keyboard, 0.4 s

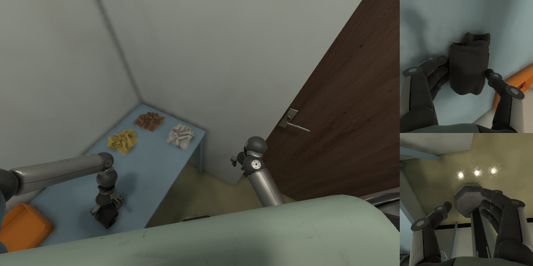R 218 722 292, 0 100 2, 85 1 -52, 57, tips 0 -38 145, 23 36 147, 0 36 147, -23 36 147. L -466 819 113, -30 86 -41, -53 -51 -68, 73, tips 0 46 145, 23 -45 147, 0 -45 147, -23 -44 147. Base. Head -9 54. Camera 1658, 0 81 58, 100 0 0

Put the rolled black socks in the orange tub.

L> a3 f3 s3 k1 j1 x17 thumb 0 -13 -1 index 0 8 0 middle 0 8 0 ring 0 8 0
